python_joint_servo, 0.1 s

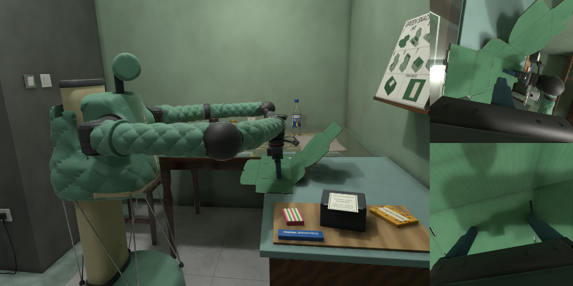R joints 93 22 -96 99 88 -84 77, 756 71 15, 6 0 -100, 0 -100 0, 110. L joints 77 73 -74 109 125 -53 31, 748 336 128, 25 -78 -58, 0 -60 80, 0. Torso joints 460. Base. Camera 754 -1242 463, -21 95 -23, 98 20 -6
right.servo_j([1.622, 0.378, -1.675, 1.722, 1.537, -1.460, 1.344])
right.gripper.move(0.110)
left.servo_j([1.338, 1.274, -1.284, 1.897, 2.184, -0.924, 0.533])
left.gripper.move(0.000)
torso.move(0.460)
base.move(0.000, 0.000, 0.000)

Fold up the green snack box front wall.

right.servo_j([1.616, 0.378, -1.681, 1.722, 1.525, -1.451, 1.352])
left.servo_j([1.317, 1.353, -1.297, 2.029, 2.139, -0.837, 0.582])
torso.move(0.458)
